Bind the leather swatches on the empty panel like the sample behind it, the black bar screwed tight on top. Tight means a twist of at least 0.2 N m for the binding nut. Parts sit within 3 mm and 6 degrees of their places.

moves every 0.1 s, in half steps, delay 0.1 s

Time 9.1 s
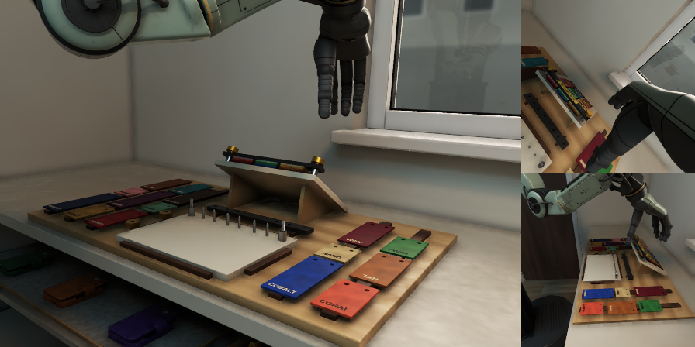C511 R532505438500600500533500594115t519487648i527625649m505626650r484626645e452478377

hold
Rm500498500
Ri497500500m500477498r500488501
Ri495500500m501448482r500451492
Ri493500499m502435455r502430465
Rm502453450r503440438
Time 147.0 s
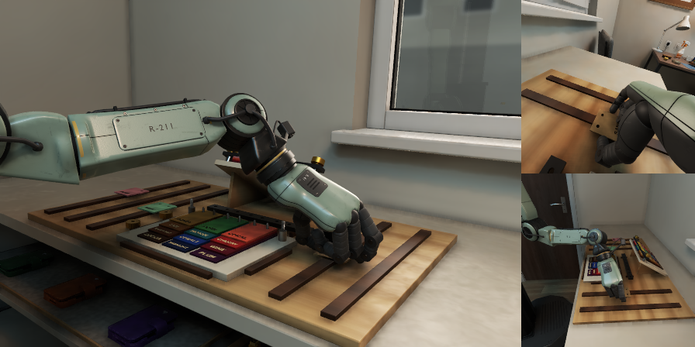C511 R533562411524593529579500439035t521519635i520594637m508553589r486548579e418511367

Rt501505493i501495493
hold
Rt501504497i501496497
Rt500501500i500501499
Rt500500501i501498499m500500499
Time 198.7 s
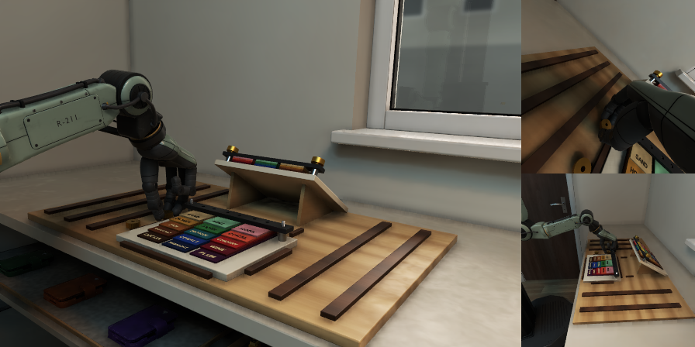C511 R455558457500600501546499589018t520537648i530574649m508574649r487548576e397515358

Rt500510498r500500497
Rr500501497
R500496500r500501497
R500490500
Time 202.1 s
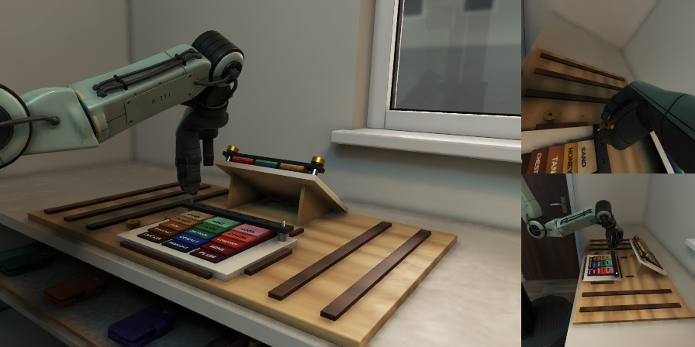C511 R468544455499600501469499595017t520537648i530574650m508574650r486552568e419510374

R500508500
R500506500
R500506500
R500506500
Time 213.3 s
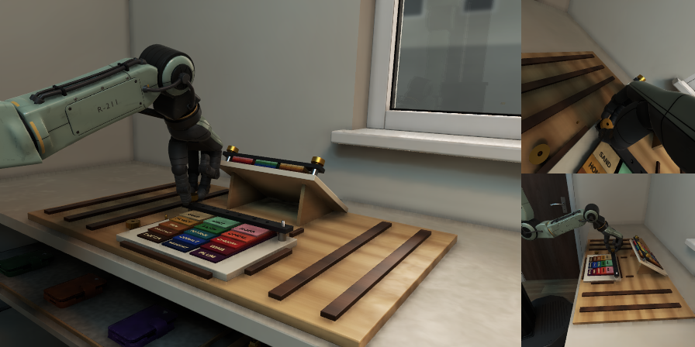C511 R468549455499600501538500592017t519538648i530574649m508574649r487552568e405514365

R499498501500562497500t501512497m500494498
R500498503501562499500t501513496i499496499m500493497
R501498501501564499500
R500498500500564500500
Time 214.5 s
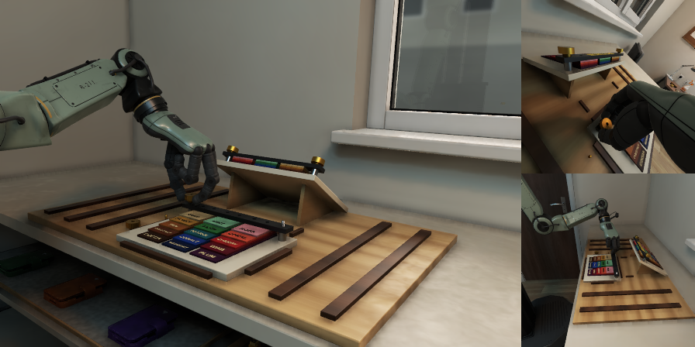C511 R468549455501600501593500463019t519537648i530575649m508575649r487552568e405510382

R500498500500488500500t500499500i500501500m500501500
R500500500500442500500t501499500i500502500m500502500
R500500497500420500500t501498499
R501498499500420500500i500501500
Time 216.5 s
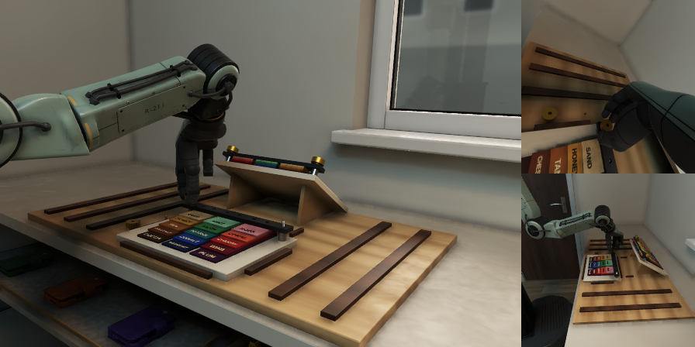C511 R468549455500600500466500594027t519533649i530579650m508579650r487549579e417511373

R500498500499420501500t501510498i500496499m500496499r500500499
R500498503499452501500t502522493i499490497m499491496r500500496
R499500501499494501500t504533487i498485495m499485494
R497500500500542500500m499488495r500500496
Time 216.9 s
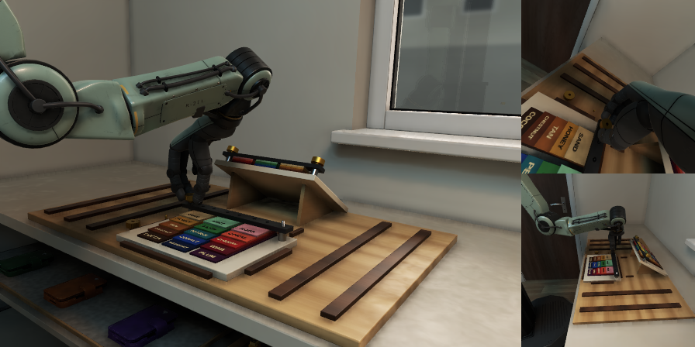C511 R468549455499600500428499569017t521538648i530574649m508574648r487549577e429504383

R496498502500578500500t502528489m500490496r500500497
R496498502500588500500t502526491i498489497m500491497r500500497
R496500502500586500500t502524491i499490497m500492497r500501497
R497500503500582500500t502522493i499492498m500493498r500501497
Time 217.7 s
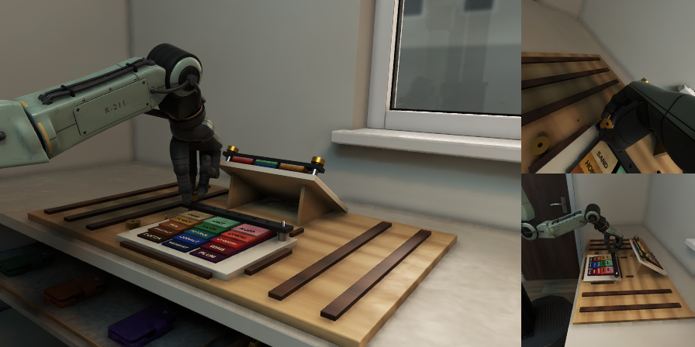C511 R468549455499600500529500596017t519538648i530574649m508574649r487550569e407514366

R500500503501564499500r500501499
R500498503500564500500t502513497i499495499
R500498503500564500500t502514496m500496498
R500500503500564497500t502516495i499493498m500494498
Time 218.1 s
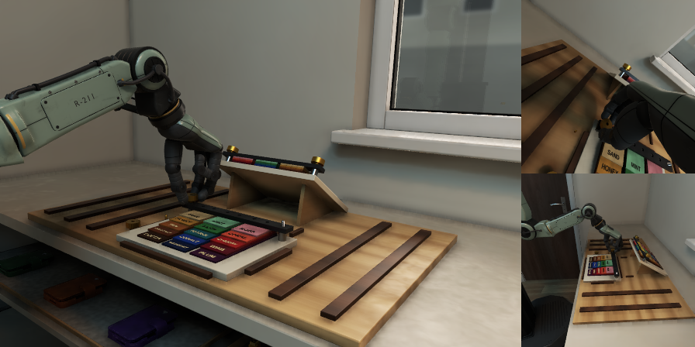C511 R468549455499600501570500572017t519538648i530574649m508575649r487551568e401515363

R500500500500564497500t502515496
R500498500499566499500t502514496i500494498m500495499
R501500501499568499500t502513497
R501500501500570500500t501512497
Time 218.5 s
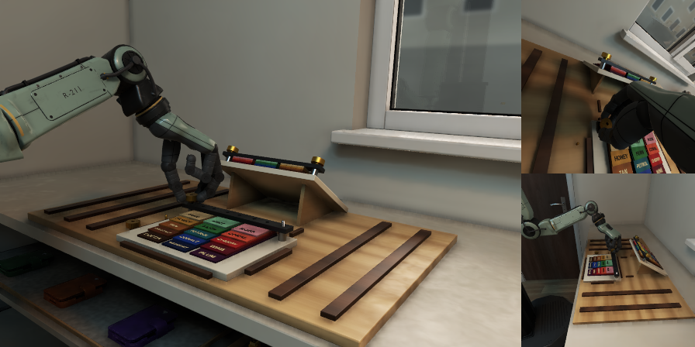C511 R468549455500600500595500530017t520539648i531574649m508574649r487551568e401514367

R501498501500574500500t501509498i499496499m500497499
R501500501499580499500t500503499i499499500m500499500
R500500500499582499500t500500499i500501500m500501500
R500498500499558499500
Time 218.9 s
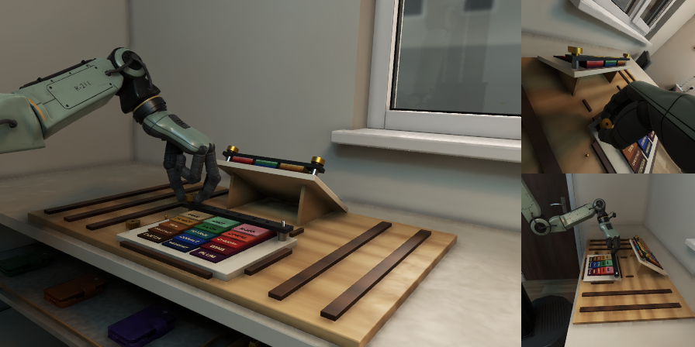C511 R468549455501600501596499473018t519537649i531574649m508575649r487551568e404511379

R500500500499524501500t501500500i500501500m500501500
R501500499499478501500t501500500i500501500m500501500
R501498499500436500500t501498500i500503500m500503500
R500498497500420500500
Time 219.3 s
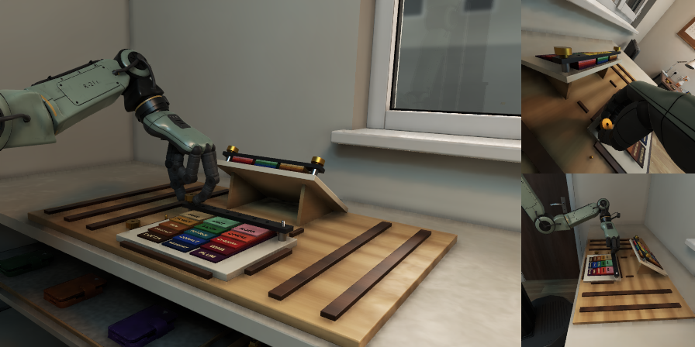C511 R468549455501600500595499470021t520536648i531576649m508576649r487551568e406510384

R499500499500420500500i500501500m500501500
R500500500501424499500t500499500r500500501
R500500500503428500500t500499500i500501500m500501500r500498506
R500498500503434500500r500499506
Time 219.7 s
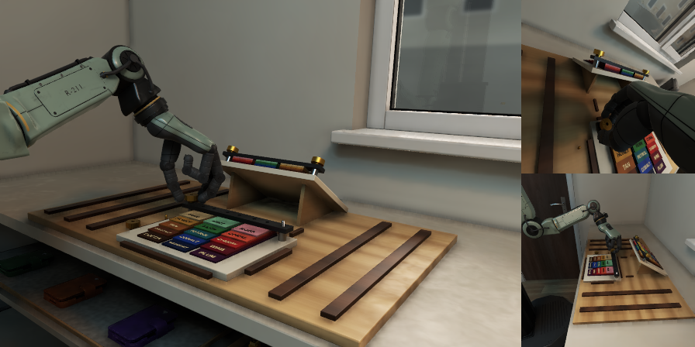C511 R468549455500600500596500527024t520534648i531578649m508578649r487551568e402514370

R500498500501436499500t500499500r500499506
R500500500501436499500r500499506
R501500501503438500500r500499505
R501498499501438501500r500499504
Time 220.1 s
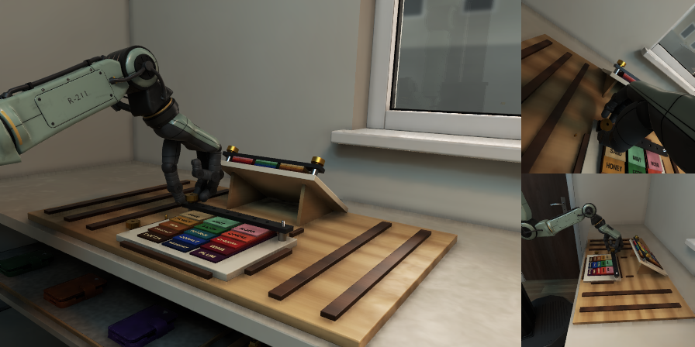C511 R468549455500600500572500570027t520533648i531579649m508579649r487549577e400515364

R501498499500438500500
R500500500500438500500
R500500500501436501500
R500500500501434501500
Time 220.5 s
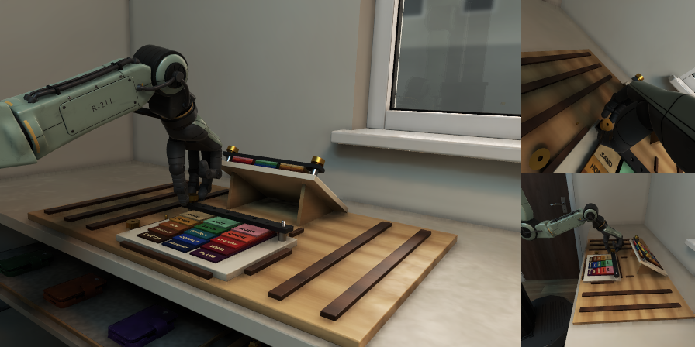C511 R468549455500600500532500595027t520533648i531579649m508579649r487548579e404514365

R501500501500430500500
R501500501499426501500
R501498499499422501500
R501500499499418501500t500501501i500499501m500498501
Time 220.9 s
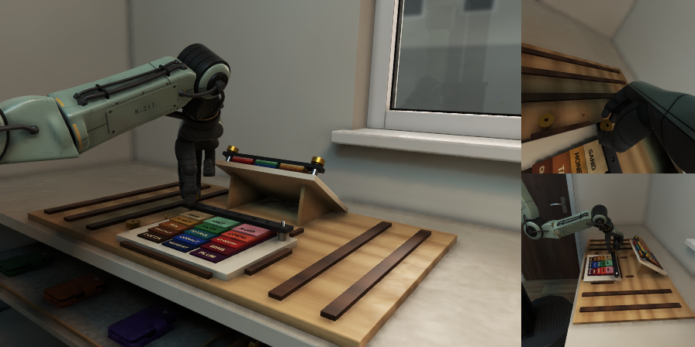C511 R468549455500600501478499597027t520533648i531579649m508579649r487548579e414512371

R500500500499412501500t500503501i500497501m500496501
R501498501499426501500t500504500i500496500m500496500
R501498501499458501500t500508499i499496499m500496499
R497500500499484501500t501517495i499493498m500493497r500500497
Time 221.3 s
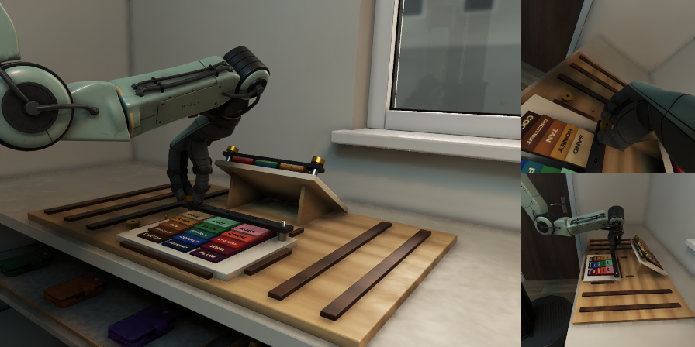C511 R468549455499600501428499570021t520535649i531576650m508576650r487548579e428505382

Rt501519494i499492498m500492497r500500496
Rt501513496i499495499m500496498
Rt501511497i499497499r500500497
Rt501509497i499498499m500497499r500500497
R499500501500520500500t501508498m500498499r500500497
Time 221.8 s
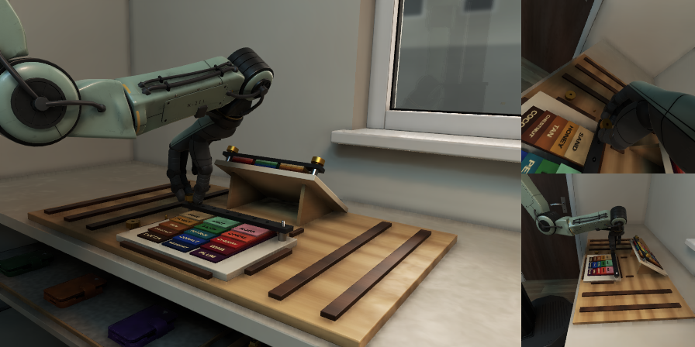C511 R468549455499600500426499567017t520537648i530574650m508574649r487549575e430504383

R499500501500556500500r500501497
R497498500499582499500t501510497r500501497
R497500500499588499500t501511497i500497499r500501497
R497500500501586499500t502512497m500496499r500501497
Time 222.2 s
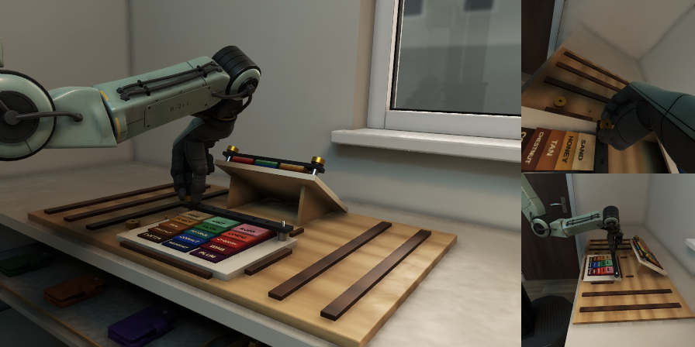C511 R468549455499600500454500589018t519537648i530574649m508574649r487549571e422508377

R497498500501580499500t503514496i499495498m499494498
R499498501501576499500i499495499r500501498
R499500501501572499500r500502499
R499498501501566499500
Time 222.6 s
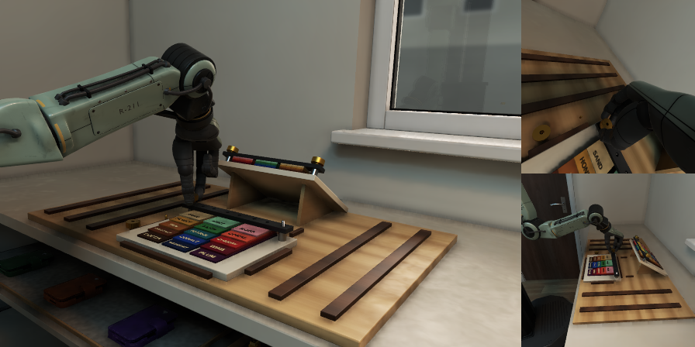C511 R468549455499600500513500599017t519538648i530574649m508574649r487550568e409513367

R499498501501564499500
R499498501501564499500t502512497m500496498
R499498501501564499500t502511498m500496499
R499498501500564500500t502510498i499496499
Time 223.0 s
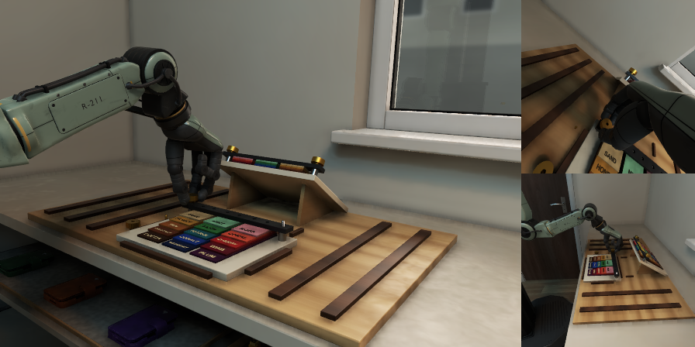C511 R468549455500600501558500582017t519538648i530574650m507574649r487552568e401515363

R499498501500564500500
R501500501500564497500t502508498i500497499m500497499
R501500501500566497500t501504499i500498499m500498499
R500498500500568500500t501503499i500499500m501499500r500499501
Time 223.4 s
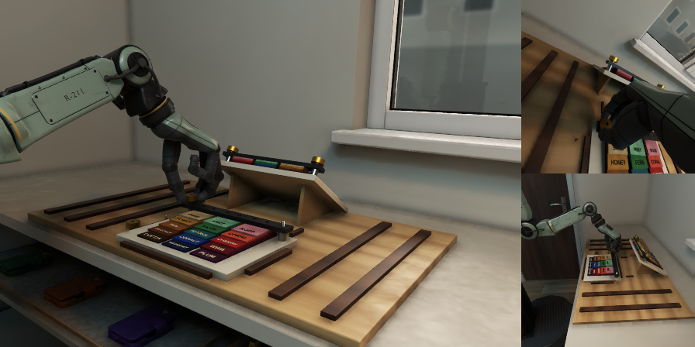C511 R468549455500600501589500546017t520538649i530574650m507574649r487552568e400514365

R501498501500572500500t501502499m501500500r500498503
R501500501499576499500i500499500m500499500r500499502
R500500503499580499500t500501500r500501499
R499498501500578500500t500501500i500500499m499500499
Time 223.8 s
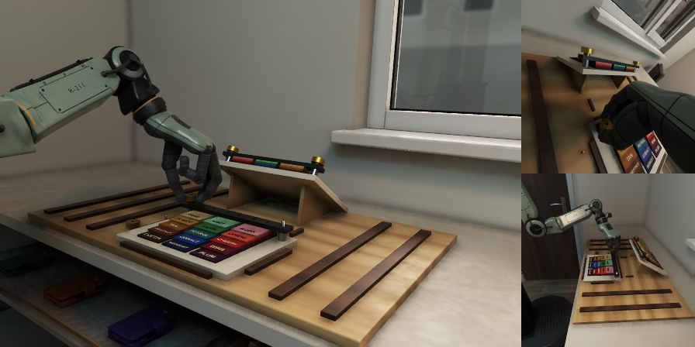C511 R468549455500600501600500494019t520537648i531575650m508575650r487551570e403512376

R500498500500552500500t501500500i500501499m500501499
R501498501497518500500t500499500i500501500m500501500
R501498499497470500500i500502500m500501500
R501498499500430500500t500497500i500503500m500503500
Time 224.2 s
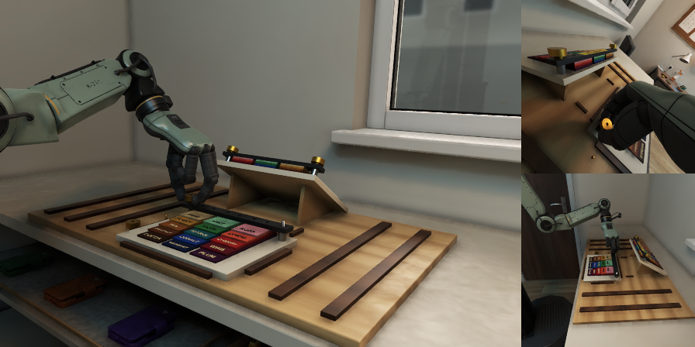C511 R468549455501600500590499457021t520535649i531576649m508576649r487552568e406509386

R500500497500418500500i500502500m500503500
R499498499501422499500
R500500500503426500500r500498505
R500500500503430500500i500501500r500497508
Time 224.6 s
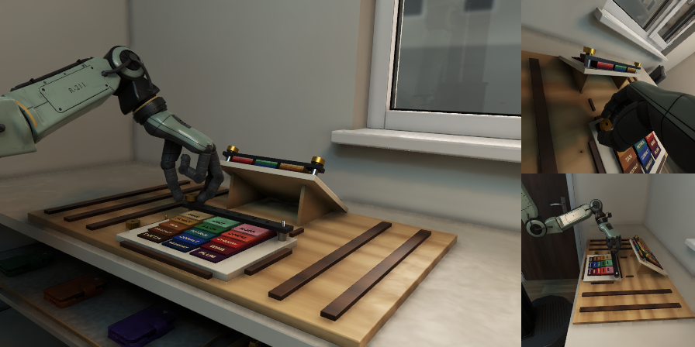C511 R468549455500600500599500510027t519533649i531579650m508579649r487552568e402513372

R500498500501434499500r500497508
R500498500501436499500r500499506
R500500500503438500500r500499504
R500500500501438501500r500500503
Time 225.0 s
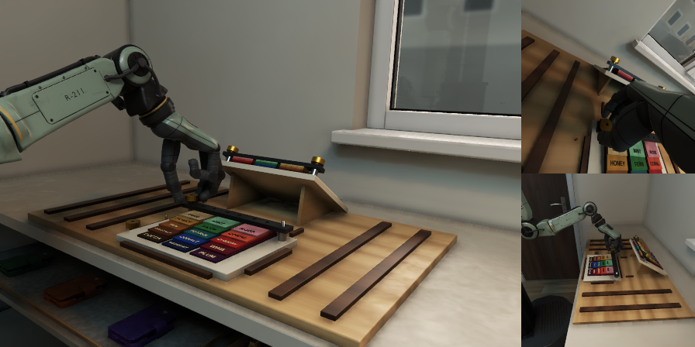C511 R468549455500600500582500558027t519533649i531579650m508579650r487549577e400514364

R501498499501438501500
R501498499503438500500
R500500500500438500500
R500500500500436500500
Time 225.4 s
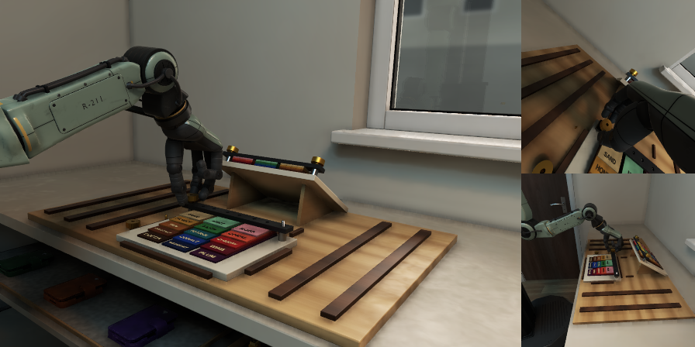C511 R468549455500600501546499589028t519533649i531580650m508579650r487549579e403514364

R501500501500434500500
R503500500500430500500
R501500499499426501500
R500500500499422501500t500501500i500501500
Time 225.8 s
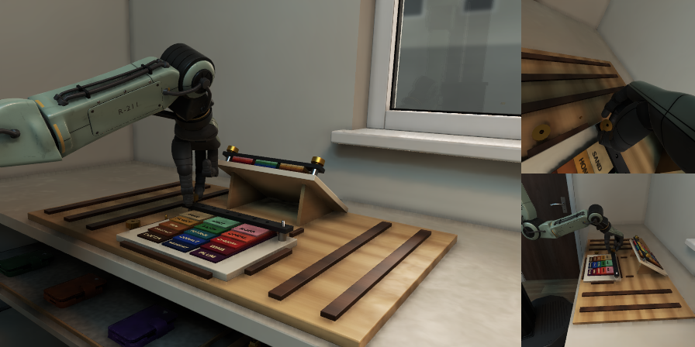C511 R468549455501600501497499600028t519533649i531580650m508579650r487549579e411512369

R501500501499416501500t500504500i500498500m500497500
R500500500499410501500t500505500i500496500m500496500
R500498500499430501500
R500498500499466501500t500501499i500501500m501500500
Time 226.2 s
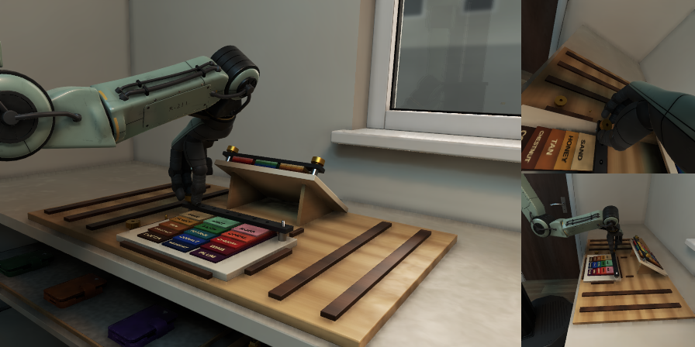C511 R468549455500600501438500578023t520535649i531578650m508577650r487549579e426506380

R499500501499514501500t500508498i499499500m500498499r500500499
R497500500499560501500t501516495i499495498m500495497r500500496
R497500497500584500500t502524492i498490497m499490496
R496500499500588500500t504526491i499490497m500491496r500500496
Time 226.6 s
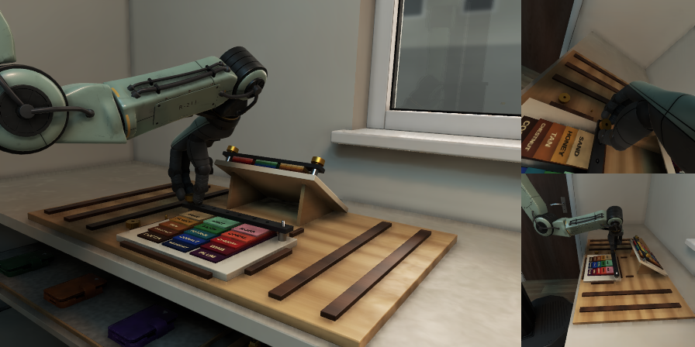C511 R468549455499600500443499582019t518537648i530576649m508574648r487549578e425507379

R496498502500584500500m500490496r500500497
R496498502500578500500i499490497m500491497r500500497
R496498502501574499500t505522492i498491497m499492497r500501497
R496498502501570499500t505521494i498492498r500501497
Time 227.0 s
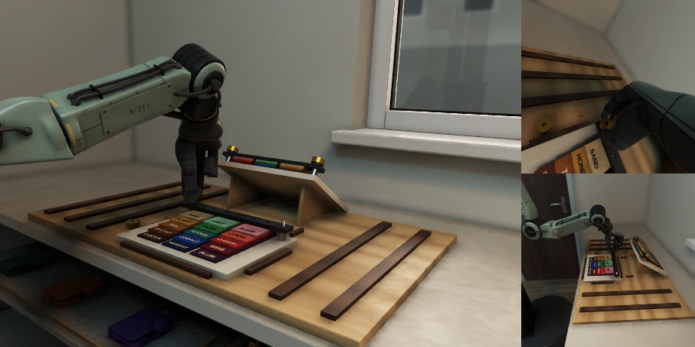C511 R468549455499600500502500600016t517539648i531575649m508573648r487549573e411512369

R497498503501566499500t505519494i498493498m500494498r500501497
R497498503500564497500t505517495i499493498r500501497
R497498503499564499500t504515495i499494498m500496498r500501497
R499500504500564500500t504513496i499495498m500496498
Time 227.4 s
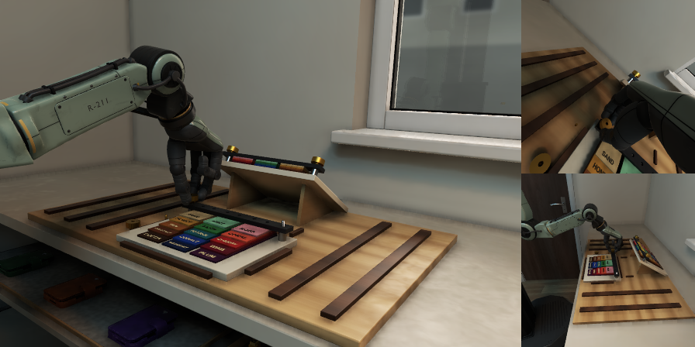C511 R468549455500600501550500587016t518539648i530575649m508573649r487550570e402514363

R499498504501562499500t504512497m500496499r500501499
R497498503500562497500t504514496i499495499
R499498504500564497500t504518495i499493498m500494498
R500498503500566500500
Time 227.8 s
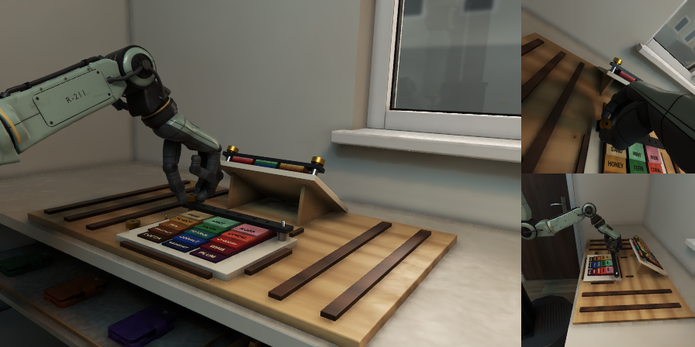C511 R468549455500600501584500554017t518538648i530576649m508574649r487551568e400515364

R500498503500570500500t504517495i499492498
R500500503500574500500t504516496
R502498504499578499500t502509498i499496499m500497499
R502498504499582499500t500501500i500499500m500499500
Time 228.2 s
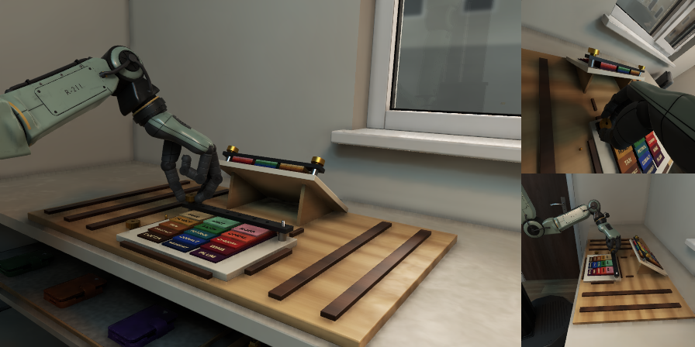C511 R468549455500600501600500505016t519539648i530576649m508573649r487551568e402513373

R501498501499574499500t500500499i500501500m500501500
R501498501499546499500t500500499m500501500
R501498501500508500500t501500500i500502500m500501500
R500498500500462500500t501500500m500501500
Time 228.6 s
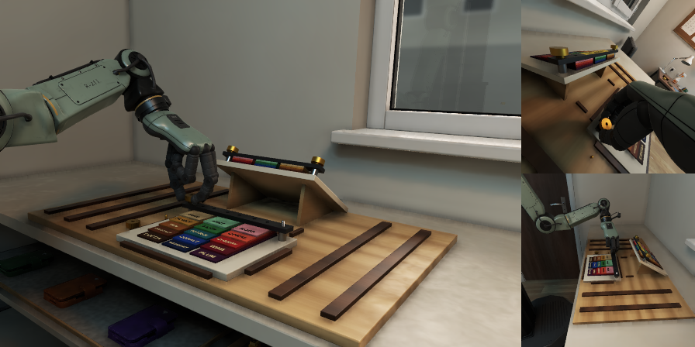C511 R468549455501600500590499457020t518536648i530577649m508575649r487551568e406509386

R501500499500428500500t501499500i500502500m500502500
R501500499500420500500i500500499m500502500
R500498500501422499500i500499500
R500500500501428499500
